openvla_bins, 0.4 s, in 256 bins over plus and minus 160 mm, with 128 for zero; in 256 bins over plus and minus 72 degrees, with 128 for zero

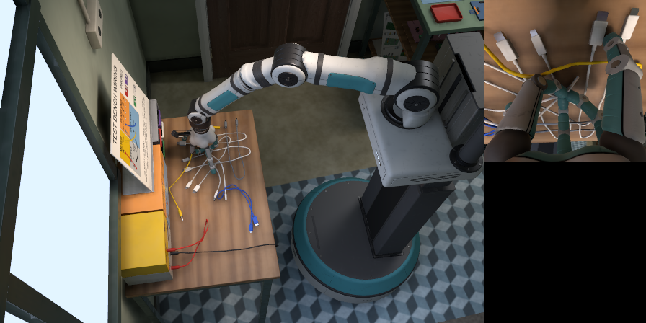R -146 -45 1830, 0 50 87, 77 -55 31, 0, tips 0 -7 133, 89 -29 145, 5 4 134, -6 2 134, -100 -32 140. Base. Camera 2360, 0 -50 -87

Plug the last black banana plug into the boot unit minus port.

128 128 128 128 128 128 11 128 110 137 141 124 120 141 145 138 115 146 138 123 126 124 128 128 128
